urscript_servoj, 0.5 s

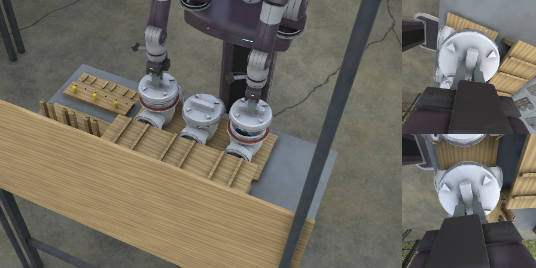R joints -1 12 49 93 -1 26 -96, 398 -186 219, -1 -1 -100, 99 12 -1, 20. L joints 0 15 36 103 0 26 98, 400 189 248, 1 0 -100, 99 13 1, 20. Torso joints 832. Base. Camera 1640 502 1559, -61 -25 -76, -41 91 3
servoj([-0.0102, 0.2171, 0.8597, 1.6187, -0.0112, 0.4520, -1.6703]) # right
rq_move(202) # right
servoj([-0.0010, 0.2548, 0.6351, 1.7926, 0.0012, 0.4459, 1.7044]) # left
rq_move(202) # left
set_torso([0.832])
set_base([0.000, 0.000, 0.0000])

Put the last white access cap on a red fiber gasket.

servoj([-0.0108, 0.2394, 0.8759, 1.6107, -0.0115, 0.4217, -1.6694]) # right
rq_move(254) # right
servoj([-0.0064, 0.2956, 0.6640, 1.7794, 0.0009, 0.3898, 1.7102]) # left
rq_move(254) # left
